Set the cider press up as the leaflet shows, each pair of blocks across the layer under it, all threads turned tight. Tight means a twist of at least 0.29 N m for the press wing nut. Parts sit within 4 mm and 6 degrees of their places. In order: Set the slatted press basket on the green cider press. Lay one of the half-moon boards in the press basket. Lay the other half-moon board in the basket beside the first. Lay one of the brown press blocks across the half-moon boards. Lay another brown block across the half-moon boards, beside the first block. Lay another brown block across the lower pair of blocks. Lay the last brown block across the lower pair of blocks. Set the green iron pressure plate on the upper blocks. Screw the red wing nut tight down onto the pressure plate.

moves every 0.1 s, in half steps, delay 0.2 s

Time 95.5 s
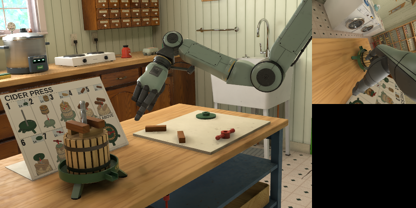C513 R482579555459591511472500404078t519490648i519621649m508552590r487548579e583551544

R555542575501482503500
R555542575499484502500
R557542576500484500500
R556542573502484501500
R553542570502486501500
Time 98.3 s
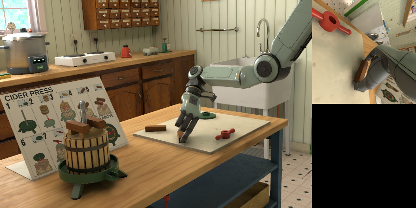C513 R514615596453588498504500400059t519502649i519607650m508552588r487548578e592548565

Rt500516501m500500496r500500497
Rm500500496r500500497
Rm500500496r500501497
Rm500500496r500501497
hold
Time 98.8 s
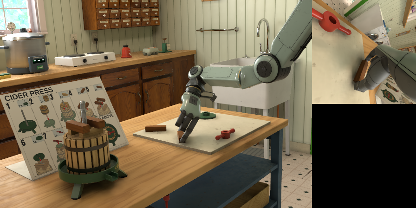C513 R514615596453588498504499400058t519502649i519606650m508552582r487548573e592548565

R498498499m500501497r500501497
R498482499
R496462498502500501500
R493442491502504501500m500501499r500502499
R488430477500510500500
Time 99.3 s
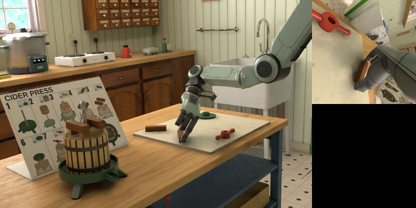C513 R514613596453588498503500400058t519502649i519606650m508553577r487550569e592548565

R476426459500512500500
R462428445500514500500
R455438431498516499500
R449446424498518499500
R447456419499518502500
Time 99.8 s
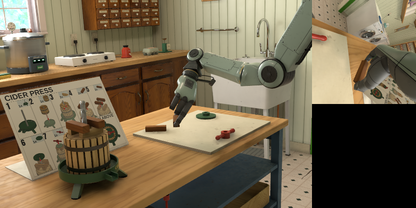C513 R508595588453588504494501400059t519502649i519606650m508554576r487552568e594552558

R447462419499518502500
R447464419499518502500
R446464417499518502500
R446466417499518502500
R444466416499518502500
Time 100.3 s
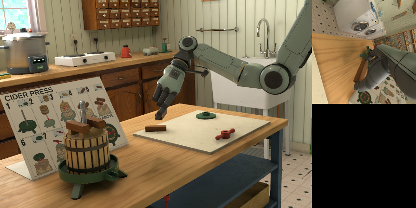C513 R493582567455588512477501403059t519502649i519606650m508554576r487552568e592554547

R444466418499520502500
R445464418499520502500
R445464418499518502500
R446466417499518502500
R445466418499518502500
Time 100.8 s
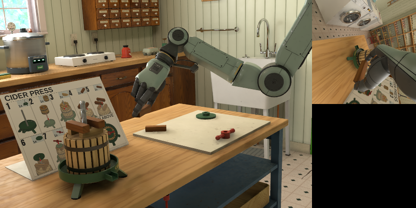C513 R478573544458588520459501409059t519502649i519606650m508554576r487552568e585554538

R445466418499518502500
R444466418499518502500
R441470419500516500500
R439476424500514500500
R437486432499514502500
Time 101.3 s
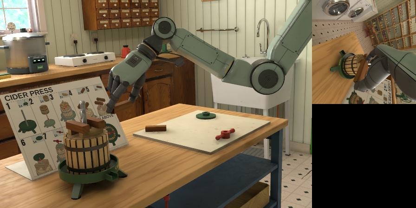C513 R462563522462588527443500418059t519502649i519606650m508554576r487552568e575549527

R443504454501512503500
R451518477501508503500
R467522495499506502500
R482520507t502516500
R494514508
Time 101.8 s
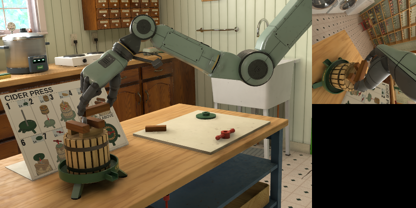C513 R446562506465588532433501426059t519502649i519606650m508554576r487552568e563540519

R498506506
hold
hold
hold
R498506504
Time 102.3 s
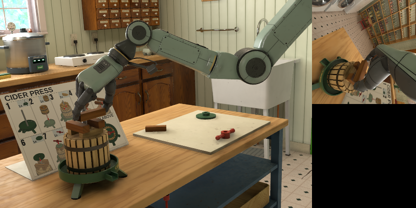C513 R444565507465588532432500426059t521502649i519606650m508554576r487552568e562539519

R497510507t499516501
R498512506
R499512502501500503500
R500512500
R500508500
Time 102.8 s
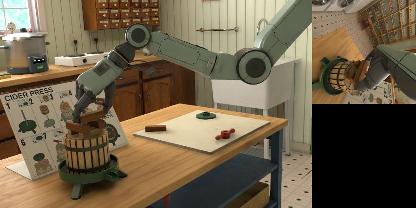C513 R443567508465588532432500426059t520502649i519606650m508554576r487552568e562539520

hold
R500502500
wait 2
R500500500t501508500i501492500
Rt501500500i500499500
Rt500499500i500501500
hold
R500498500t500499500i500501500
R500496500i500501500
R500486500t500495500i500505500m500500501r500500501
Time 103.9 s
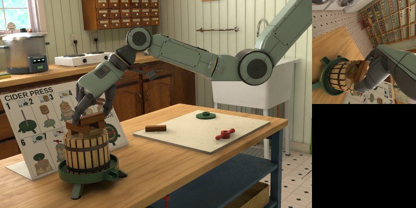C513 R443569508464588532432500426062t519500649i519608650m508554576r487552568e563540519

R500474500t500493500i500510500m500499506r500498505
R500470500i500508500m500499507r500497508
R500474500t500498500m500500507r500497508
R500484500t500501500m500500507r500499506
Rm500499506r500500504
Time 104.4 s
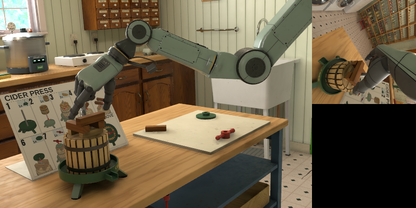C513 R443563508464588532432500426073t519493649i519617650m508553582r487549574e562539519

R500498500m500499505
hold
Rr500500501
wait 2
R483490521498502499500t500496500i500504500
R468480545499506497500
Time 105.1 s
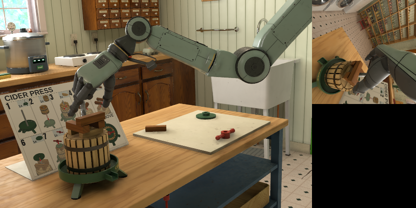C513 R443562508464588532432500426072t519494649i519617650m508552589r487549580e562539519

R472482571499510497500
R487494588498514499500
R506506598498516499500
R523514599500518500500
R533524596500518500500
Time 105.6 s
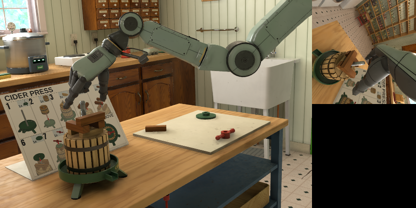C513 R438559523468589534427500432077t519491649i519621649m508552589r487549580e557534525

R539530592499518497500
R542532591499520497500
R542532591499520497500
R544532592499520497500
R544532590498522499500
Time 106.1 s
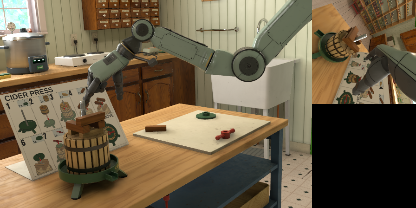C513 R448565550475589537416500445077t519491649i519621649m508552589r487549580e565541535

R543532590498522499500
R544534590499520497500
R544534590499520497500
R544534592498522499500
R542530591498522499500
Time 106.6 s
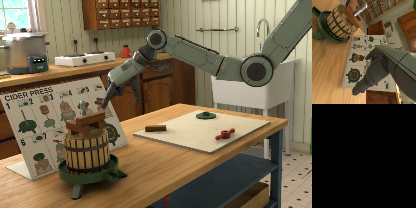C513 R461575575484591539407500463077t519491649i519621649m508552589r487549580e574546542

R544532590499520497500
R544532590498520499500
R543532590498520499500
R543536590498518499500
R541540589498518499500
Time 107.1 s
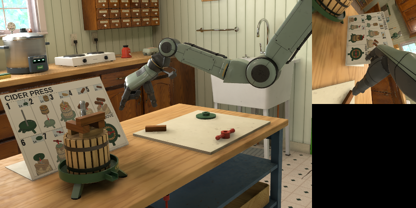C513 R474584600493592539402500482077t519491649i519621649m508552589r487549580e581549549

R539546582498516499500
R536550574500516500500
R527554555500514500500
R516552535500510500500
R508542516
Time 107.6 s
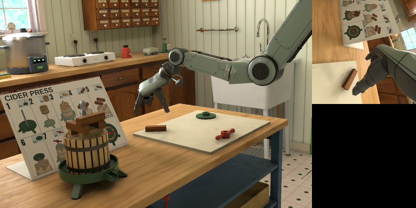C513 R485596624500593537400500499077t519491649i519621649m508552589r487549580e585548557

R503530503502502501500
R501516498500502500500
R501506498
hold
hold
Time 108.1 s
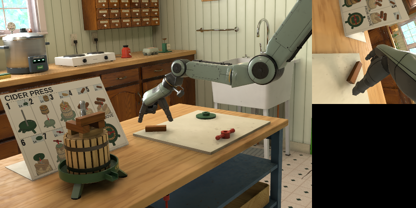C513 R488606629502593537400500504077t519491649i519621649m508552589r487549580e585548558

R500500500
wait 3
R500512500502500501500t500504500i500495500
R500524500t500507500i500491500
R501530498t500510500i500489500
R500526500t500510500i500490500
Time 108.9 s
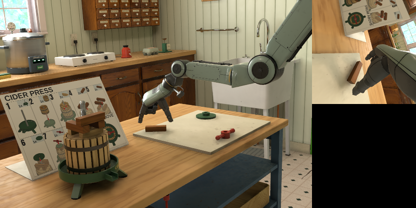C513 R488607629502593537400500504076t519492649i519620650m508552589r487549580e585548558

R500522500t500510500
R500518500t500504500i500495500
Rt500504501i500493501r500500499
Rt501509501i501487501m500500496r500500496
Rt501516501i502483501
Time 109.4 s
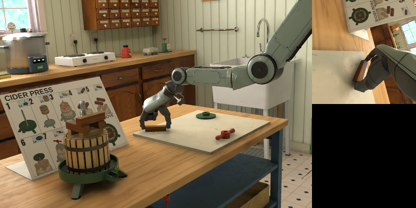C513 R488614629502593537400500504059t519503649i519609649m508552589r487549580e584547558

Rm500500496r500500496
Rt501517500m500500496r500500497
Ri501484500m500500496r500500497
Rm500500496r500500497
Rt500515500m500500496r500501497
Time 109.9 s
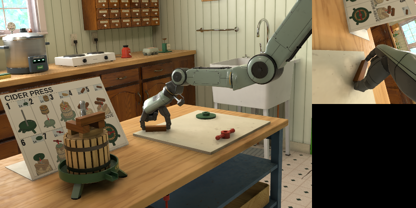C513 R488614629502593537400500504058t520503649i520607650m508553584r487549575e584547558

hold
Rm500500497r500501497
R501498498m500501497r500501497
R500484496
R496466490
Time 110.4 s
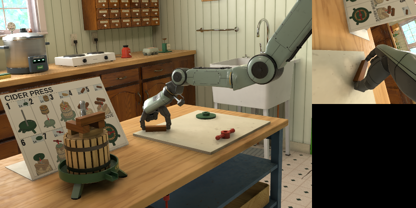C513 R488614629501593537400500504058t519503649i519607650m508553579r487550570e585547558

R486450472500496500500t501516501m500501499r500501499
R476444453500490500500
R467444434500486500500
R461448423500482500500
R457454417500482500500
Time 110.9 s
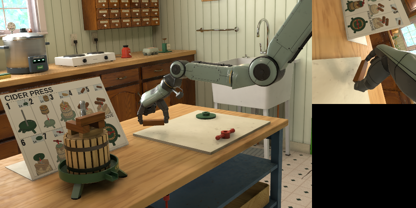C513 R485605622500593538400500500059t519503649i519606650m508554576r487551568e585549555

R458458415498482499500
R457458412498480499500
R457458412500480500500
R457460412500478500500
R456460414498478499500
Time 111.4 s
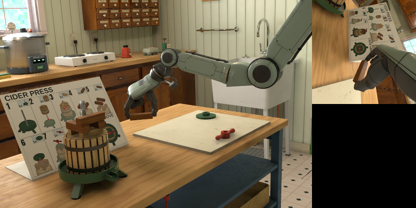C513 R473592600494593537401500483059t520503649i519606650m508554576r487551567e581549549

R456460414498478499500
R457460412497478501500
R458460415499478502500
R458460415500478500500
R458460413498478499500
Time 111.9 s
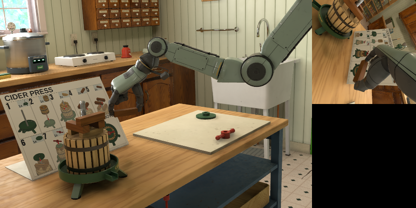C513 R460581575486593535407500463059t520503649i519606650m508554576r487551567e573546543

R456460414498480499500
R456460414500480500500
R457460412499480502500
R458462413497480501500
R458462413498480499500
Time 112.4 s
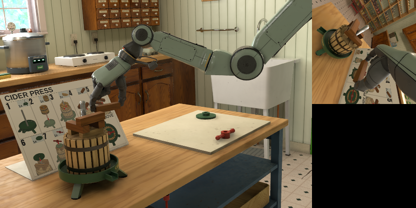C513 R447570551480593532417501445059t520503649i519606650m508554576r487551567e563538537

R458468415500482500500
R459476418499484502500
R465494429499486502500
R473508445499488502500
R485520470
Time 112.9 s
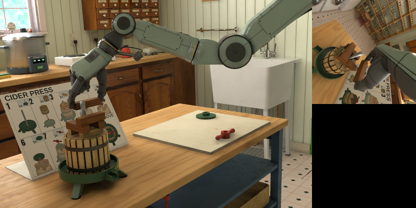C513 R435561527475593527428500431059t520503649i519606650m508554576r487551567e551528529

R495522491500496500500
R500514500
R499504502
R500504500
hold
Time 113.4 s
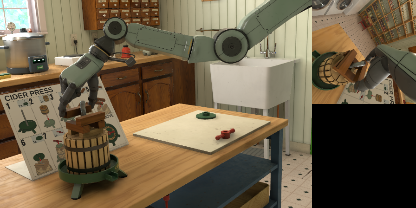C513 R431565520473593526432501427059t520503649i519606650m508554576r487551567e548524526

hold
hold
R505504498497502501500
R507512494
R504516495498500499500
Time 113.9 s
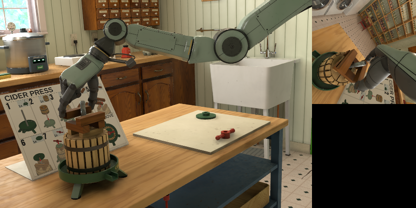C513 R431565519473593526432500427059t520503649i519606650m508554576r487551567e548524527

R501512498
R500506500
hold
hold
hold
Rt501512500i501488500
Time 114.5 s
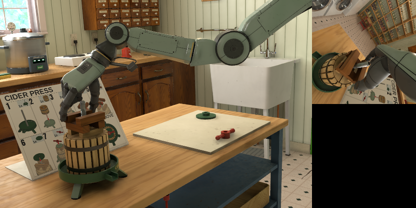C513 R432568519473593524432499427059t519503649i519606650m508554576r487551567e549526526

Rt500504500i500496500
R500498500t500499500i500501500
hold
Rt500499500i500501500
R500496500
R502486501t500497500i500503500
R502476501t500493500i500509500m500499504r500499503
R500472500t500493500i500509500m500498508r500497507
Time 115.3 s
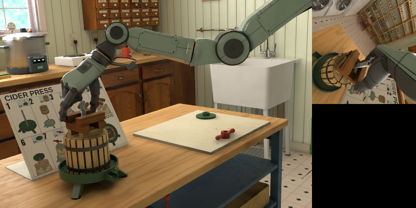C513 R432568518473593524432499427062t519501649i519609650m508554576r487551567e549526526

R500472500t500496500m500498509r500497508
R500482500t501500500m500499508r500498508
Rt500501500m500500506r500500505
Rr500500504
hold
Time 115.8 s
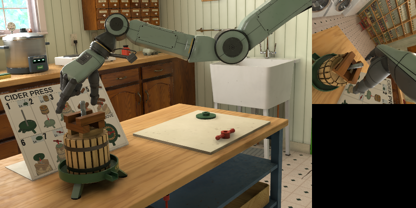C513 R432561519473593524432499427073t519494649i519618650m508552585r487548576e549525526

Rm500500501
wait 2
Ri501500500m500500501
Rt500498500i503502500m499501514
Rt500495499i507505500m498514538
Rt500494499i508506499m499549555
Rt500495499i508504499m501564545
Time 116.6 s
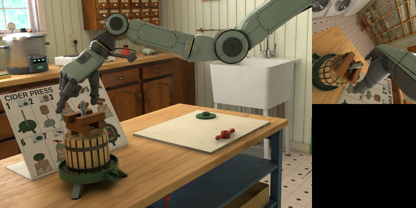C513 R432561519473593524432499427074t519493649i521620650m507552598r487548580e549525526

Rm502552521
Ri503504499m502528503
Rm501514500
Rm500509500
R505490509500502500500t500503501i500497500m500493500
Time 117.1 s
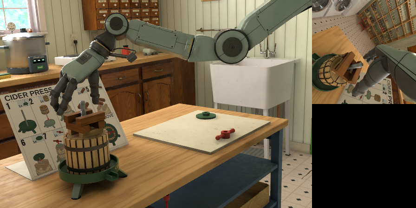C513 R432561519473593524432499427114t519487648i530622650m508619650r487548580e549525526

R511476524498506499500t500506501i500492500
R523476549499510497500t500509501i500490500m500489500
R537492572497512497500t500510500i500490500m500492500
R543510588495516496500t500510500i500490500m500491500
R545518593497518497500t500511500i500489500m500490500
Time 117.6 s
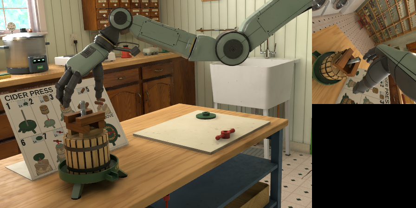C513 R436557526475594525428499431100t519495649i531615650m508613650r487548580e550526529

R545522593497518497500t500511500i500489500m500489500
R546524591496518494500t500511500i500489500m500489500
R544524592496520494500t500510500i500495500m500495500
R545524593497520497500t500503500i500496500m500496500
R545526593497520497500t500503500i500498500
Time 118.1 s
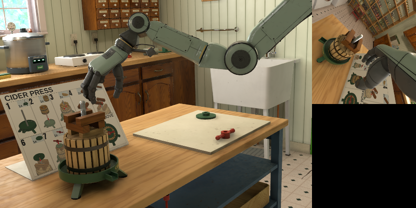C513 R449563552482595525417499444067t519512649i531598650m508597650r487548580e560535539

R546526591495522496500t500499500i500499500
R544524592494522498500t500506500i500497500m500496499r500500498
R545526593494522498500t500502500i500499500m500500499r500501500
R546524591495522496500t500504500i500498500m500499500
R549524590495522496500t500499500i500501500m500502501r500500501
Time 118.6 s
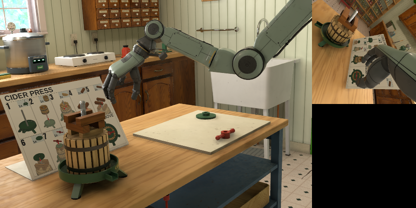C513 R462570577489597522408499462058t520517649i531595650m508593650r487548579e569541548

R552526589496522498500
R554526588496522498500m500501500
R557524587494524498500
R560524584494524498500
R564526581494522498500
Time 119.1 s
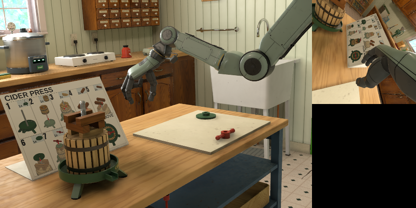C513 R477577602496598519402499483059t519517649i531595650m508595650r487548580e577544556

R564524579496522500500
R567524578496522500500
R570526577494522498500
R572524576494522498500
R573524574496522500500
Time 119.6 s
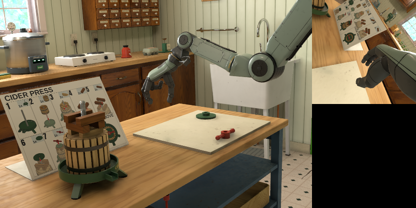C513 R496584624500599513400499504059t519517649i531595650m508595650r487548580e586546563

R573524574496522500500
R573526574496522500500
R573526574496520500500
R573526574496520500500
R573524574496520500500
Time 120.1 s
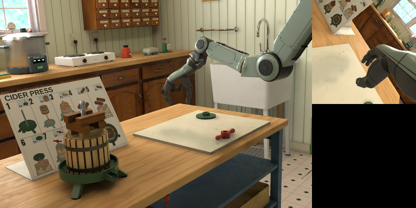C513 R516591645502600507403500525059t519517649i531595650m508595650r487548580e595547569

R573524574497518501500
R569524573497518501500
R570526571497518501500
R562526563497514501500
R552524552497512501500
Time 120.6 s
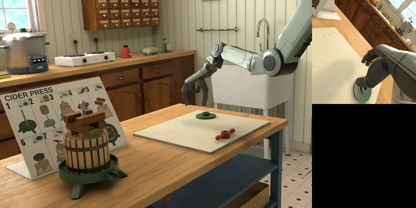C513 R537598665501600502409500542059t519517649i531595650m508595650r487548580e603545577

R537524535499508502500
R524520521500506500500
R511514509
R502506505
hold
